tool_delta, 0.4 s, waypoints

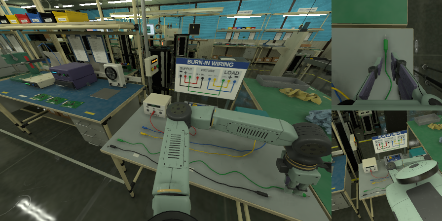R 467 469 172, 33 94 -11, -32 0 -95, 22. Base. Camera 518, 0 58 81, 100 0 0

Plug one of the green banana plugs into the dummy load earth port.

R527496530500495500500
